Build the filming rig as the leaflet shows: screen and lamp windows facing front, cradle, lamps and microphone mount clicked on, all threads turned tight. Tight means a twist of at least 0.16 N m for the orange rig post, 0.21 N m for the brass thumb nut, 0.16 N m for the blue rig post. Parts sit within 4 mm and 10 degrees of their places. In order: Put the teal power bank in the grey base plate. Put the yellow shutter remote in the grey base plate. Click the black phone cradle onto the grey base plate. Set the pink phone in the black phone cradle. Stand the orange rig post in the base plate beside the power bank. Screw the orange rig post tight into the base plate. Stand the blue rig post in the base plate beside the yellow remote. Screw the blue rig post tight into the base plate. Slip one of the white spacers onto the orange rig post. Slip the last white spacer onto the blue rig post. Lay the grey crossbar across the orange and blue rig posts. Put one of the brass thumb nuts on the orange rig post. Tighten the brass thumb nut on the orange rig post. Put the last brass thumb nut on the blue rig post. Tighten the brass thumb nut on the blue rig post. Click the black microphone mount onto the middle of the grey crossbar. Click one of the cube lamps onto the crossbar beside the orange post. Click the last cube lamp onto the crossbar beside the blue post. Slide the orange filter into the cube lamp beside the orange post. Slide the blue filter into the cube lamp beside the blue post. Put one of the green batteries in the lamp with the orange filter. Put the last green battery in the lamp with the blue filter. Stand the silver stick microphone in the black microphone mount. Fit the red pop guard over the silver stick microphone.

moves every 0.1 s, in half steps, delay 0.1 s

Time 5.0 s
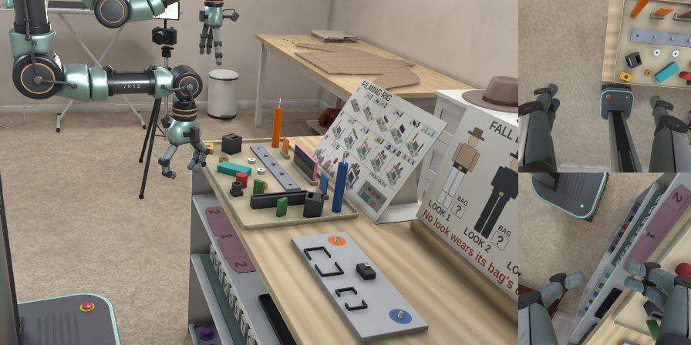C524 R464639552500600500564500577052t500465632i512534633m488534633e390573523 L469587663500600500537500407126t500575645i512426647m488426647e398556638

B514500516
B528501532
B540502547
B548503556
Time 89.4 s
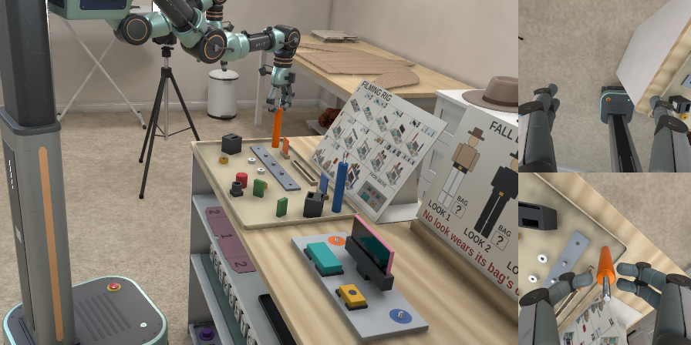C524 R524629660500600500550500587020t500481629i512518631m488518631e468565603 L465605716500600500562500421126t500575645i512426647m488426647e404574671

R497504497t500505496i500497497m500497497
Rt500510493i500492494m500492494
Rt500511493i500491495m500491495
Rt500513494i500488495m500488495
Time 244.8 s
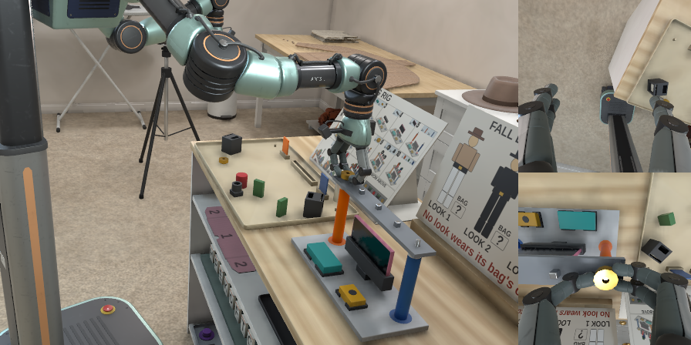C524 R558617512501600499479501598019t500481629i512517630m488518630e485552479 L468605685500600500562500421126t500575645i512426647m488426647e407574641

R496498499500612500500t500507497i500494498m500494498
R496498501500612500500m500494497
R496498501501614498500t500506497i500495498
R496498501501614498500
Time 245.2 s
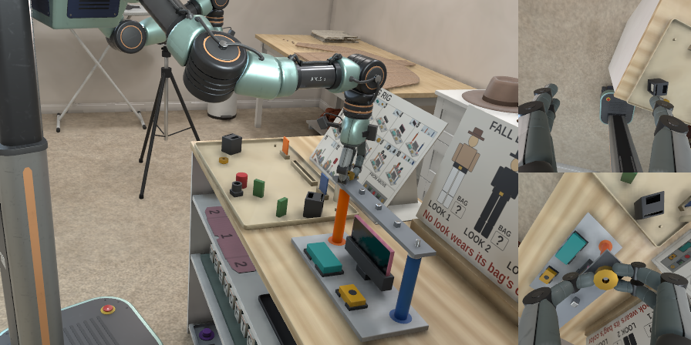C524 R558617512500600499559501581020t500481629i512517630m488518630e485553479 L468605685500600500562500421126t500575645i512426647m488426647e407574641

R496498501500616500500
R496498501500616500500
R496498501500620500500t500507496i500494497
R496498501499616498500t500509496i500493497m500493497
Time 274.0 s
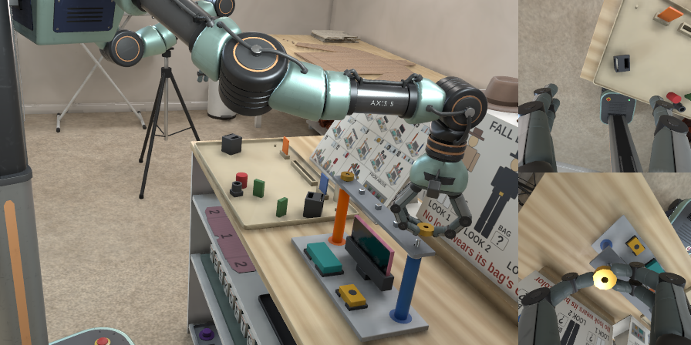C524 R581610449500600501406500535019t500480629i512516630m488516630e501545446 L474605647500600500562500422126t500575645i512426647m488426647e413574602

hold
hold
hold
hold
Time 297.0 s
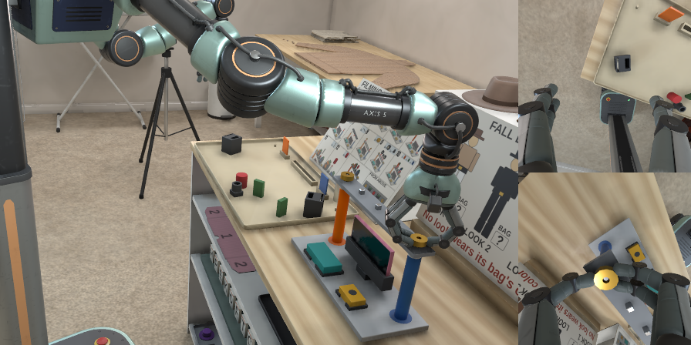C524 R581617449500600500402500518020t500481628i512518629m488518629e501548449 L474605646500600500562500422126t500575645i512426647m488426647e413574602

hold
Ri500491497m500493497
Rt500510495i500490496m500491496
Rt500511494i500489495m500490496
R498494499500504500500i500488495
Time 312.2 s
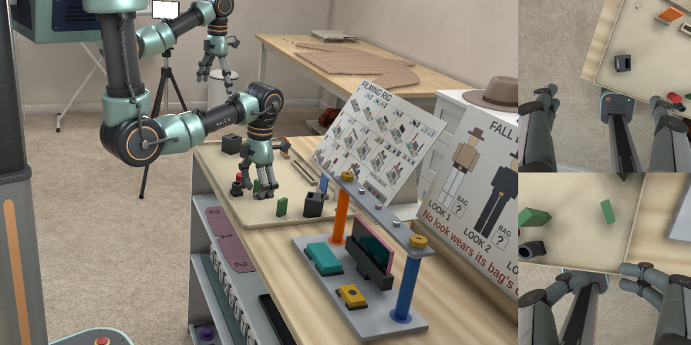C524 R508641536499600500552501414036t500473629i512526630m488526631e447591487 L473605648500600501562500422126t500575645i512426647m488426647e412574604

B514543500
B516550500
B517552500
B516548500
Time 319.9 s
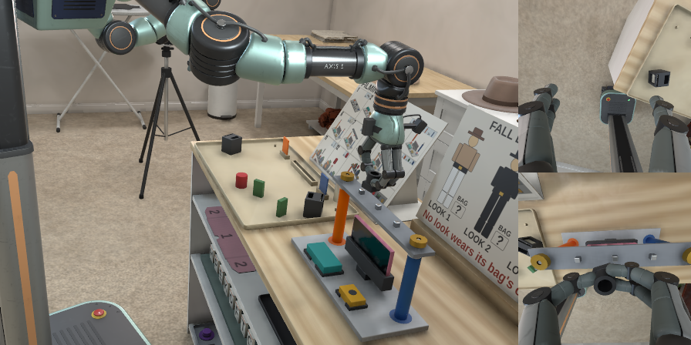C524 R568605483499600501533502406015t500482629i512510629m488517631e489544477 L462605679500600500562500421126t500575645i512426647m488426647e401574635

R510520485
R501518496i500492496
Rt500517489i500495498m500481489
Rt500516490i500496499m500482490
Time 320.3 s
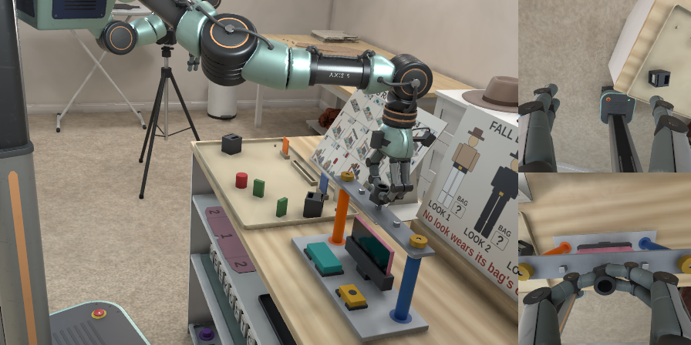C524 R570609481499600501533501405014t500482630i512509629m488517631e491545481 L462605679500600500562500421126t500575645i512426647m488426647e401574635

Rm500482489
Ri500496498
R496498501
hold
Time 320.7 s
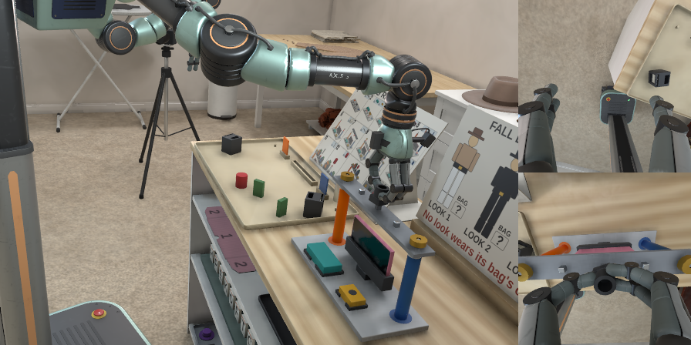C524 R570609481499600500533500405015t500482630i512510630m488517631e491545481 L462605679500600500562500422126t500575645i512426647m488426647e401574635

hold
R494496502
hold
hold
hold
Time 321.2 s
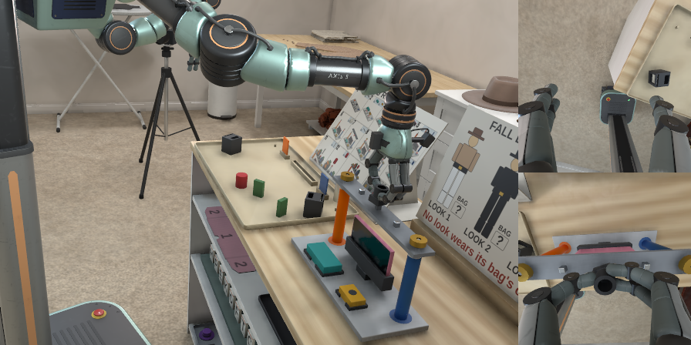C524 R570610481499600500533500405015t500482630i512510630m488517631e490545481 L462605679500600500562500421126t500575645i512426647m488426647e401574635

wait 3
R496496499499502498500
R496496501498508494500
R496496501496510493500
R496498501496510493500
R498496501498512492500
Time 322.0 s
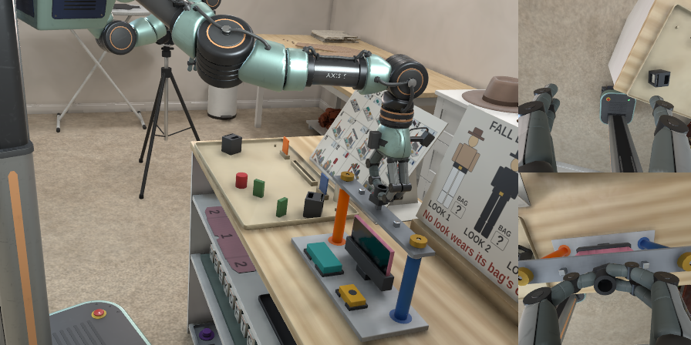C524 R570610481503600498526497404015t500482630i512510630m488517631e488546478 L462605679500600500562500421126t500575645i512426647m488426647e401574635

R498496501498512492500
R498498501498508494500
R496500501
R494502502
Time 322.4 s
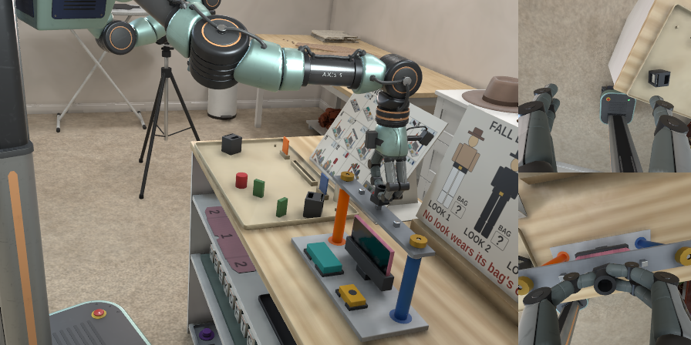C524 R571610481507600496520495402015t500482630i512510630m488517631e487545476 L462605679500600500562500421126t500575645i512426647m488426647e401574635

R496506501
R496508501
R496508501
R496510499t500517489m500481487
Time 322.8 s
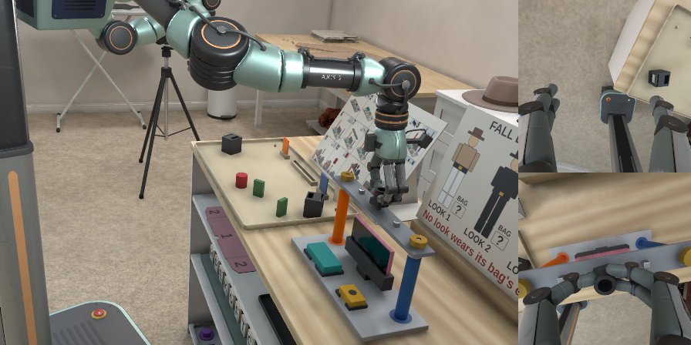C524 R571611481507600496520495402015t500482629i512510630m488517631e487546476 L462605679500600500562500421126t500575645i512426647m488426647e401574635

R496496499t500519487i500493497m500479486
Ri500492497m500478486
hold
Ri500493497
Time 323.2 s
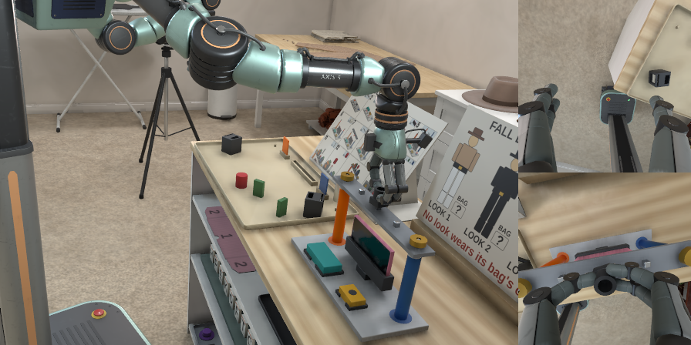C524 R571611481507600497520495402015t500482629i512510630m488517630e487546476 L462605679500600500562500421126t500575645i512426647m488426647e401574635

hold
hold
R496490501t500518488i500495498m500479487
R496482501t500516490i500497500m500481489
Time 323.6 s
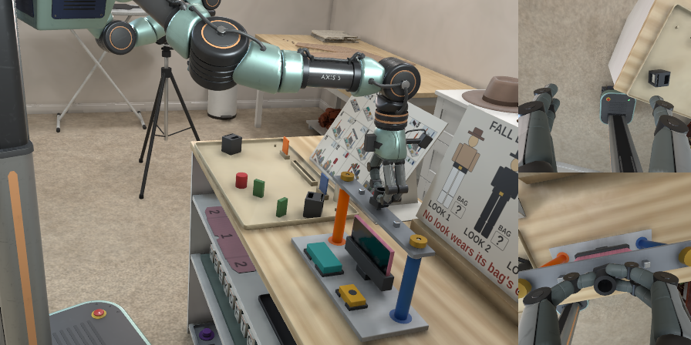C524 R570611481507600496520495402015t500482629i512510630m488517630e487546476 L462605679500600500562500421126t500575645i512426647m488426647e401574635

R496482499
Ri500497499
hold
hold
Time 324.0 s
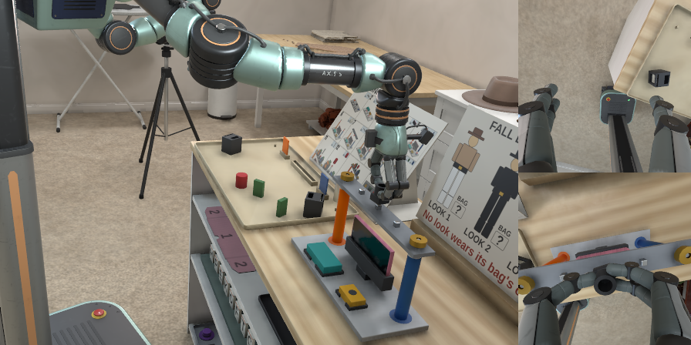C524 R570609481507600496520495402015t500482629i512510630m488518631e487545475 L462605679500600500562500421126t500575645i512426647m488426647e401574635

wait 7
R496496499
hold
hold
hold
hold
hold
hold
R496496501500502500500
R496498501502506499500
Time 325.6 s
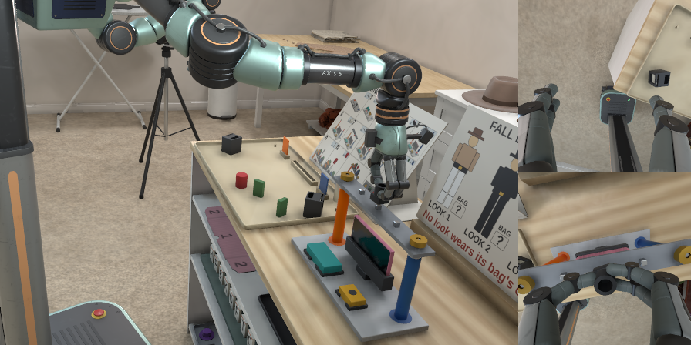C524 R570609481507600496520495402015t500482629i512510630m488518631e487545475 L462605679500600500562500421126t500575645i512426647m488426647e401574635

R496500501503510497500
R498502501503510497500
R498500501501506498500
R496500501
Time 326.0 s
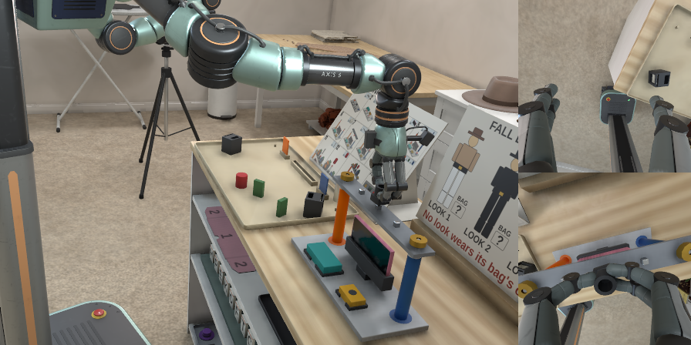C524 R571610481508600498514497401015t500482629i512510630m488518631e486545475 L462605679500600500562500421126t500575645i512426647m488426647e401574635

R496502499
R496506499
R496508501
R496508501
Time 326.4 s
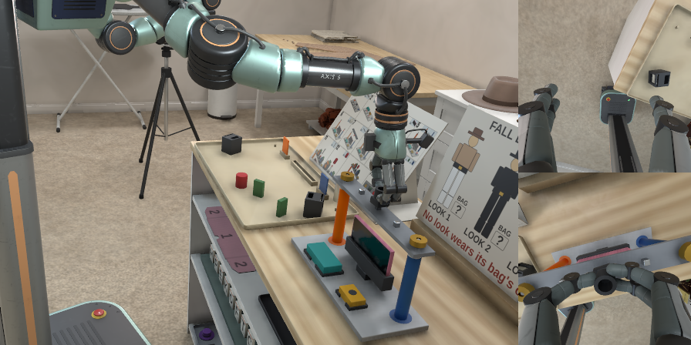C524 R571611481508600498514497401015t500482629i512511630m488518631e486546475 L462605679500600500562500421126t500575645i512426647m488426647e401574635

R496508501
R496512499t500517489i500494498m500479487
R498494501t500518488m500478486
Rt500516489i500495498m500480487
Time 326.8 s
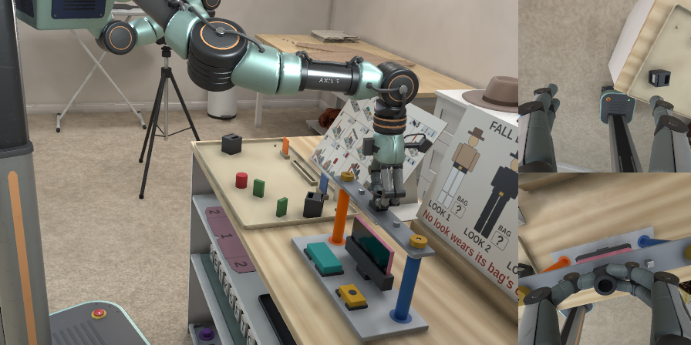C524 R571612481508600498514497401015t500482629i512510630m488518631e486546476 L462605679500600500562500421126t500575645i512426647m488426647e401574635

hold
hold
hold
hold
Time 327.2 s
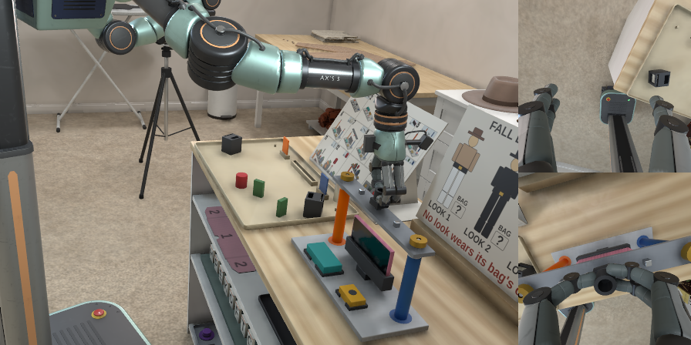C524 R571611481508600498514497401015t500482629i512510630m488518631e486546475 L462605679500600500562500421126t500575645i512426647m488426647e401574635

R496486499t500515490i500497499
R496478499
R494482500
hold
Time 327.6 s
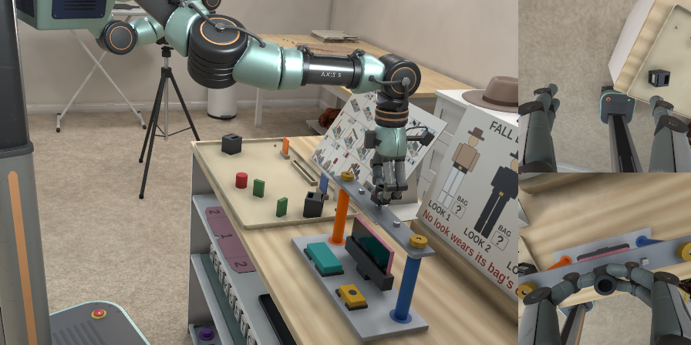C524 R571609481508600498514497401015t500482629i512511630m488518631e486544474 L462605679500600500562500421126t500575645i512426647m488426647e401574635

hold
R496498501
hold
hold
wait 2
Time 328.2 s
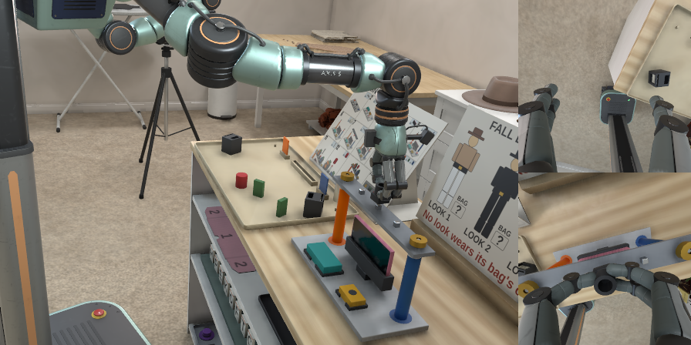C524 R571609481508600498514497401015t500482629i512511630m488518631e486545474 L462605679500600500562500421126t500575645i512426647m488426647e401574635

R496498499500504500500
R496502499500512500500
R498504499502512499500
R498502499
R496502499499502498500
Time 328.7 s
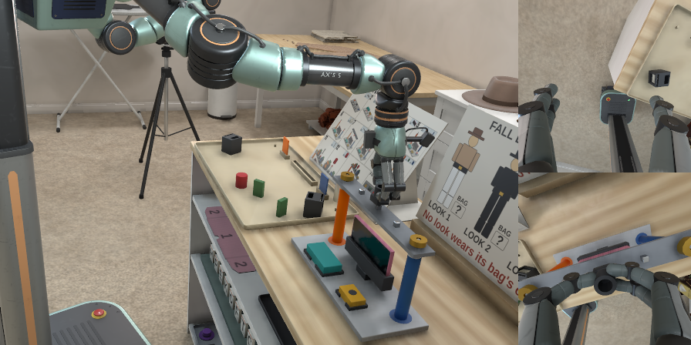C524 R571610481508600498508497400015t500482629i512511630m488518631e486545475 L462605679500600500562500421126t500575645i512426647m488426647e401574635

R496504499
R496506499
R496508501
R496510501
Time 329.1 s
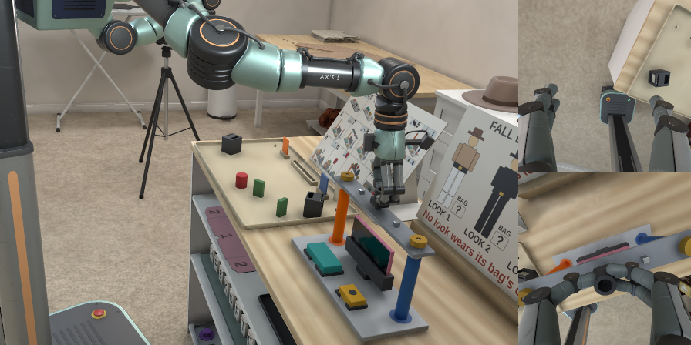C524 R571611481509600498507497400015t500482629i512511630m488518631e486546475 L462605679500600500562500421126t500575645i512426647m488426647e401574635

R496514501t500517489i500494498m500479486
R498492501t500518488m500478485
Rt500516490i500496499m500480487
hold
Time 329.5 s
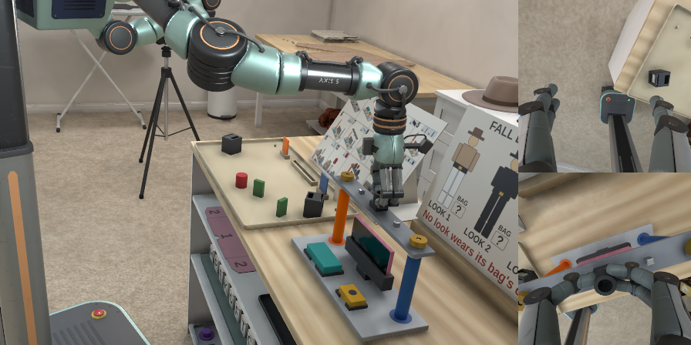C524 R571612481509600498507497400015t500482629i512510630m488517630e486546475 L462605679500600500562500421126t500575645i512426647m488426647e401574635

R496496499
hold
hold
R496486499
R496478499
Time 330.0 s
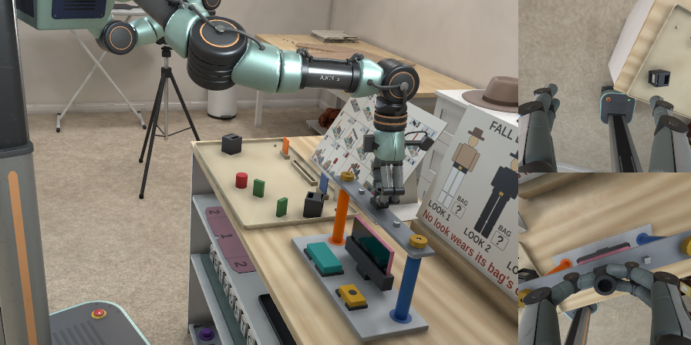C524 R571611481509600498507497400015t500482629i512510630m488518630e486545475 L462605679500600500562500421126t500575645i512426647m488426647e401574635

R496482499
hold
hold
hold
